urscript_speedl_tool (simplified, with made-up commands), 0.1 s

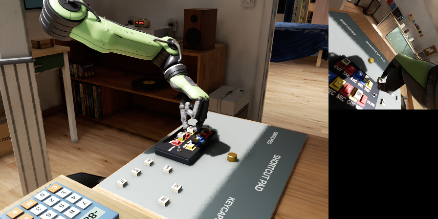R 77 345 735, -11 95 -28, 83 -6 -55, 6, tips 15 31 125, 16 60 125, 7 44 67, -10 41 60. Base. Camera 445, 0 37 93, 100 0 0

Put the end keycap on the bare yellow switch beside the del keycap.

speedl(in_tool([0.030, -0.006, 0.091, 0.00, 0.00, 0.00]), a=5)
rq_move(255)
set_thumb([0.000, 0.000, 0.000])
set_index([0.000, 0.000, 0.000])
set_middle([0.000, 0.000, 0.000])
set_ring([0.000, 0.000, 0.000])
set_base([0.000, 0.000, 0.00])
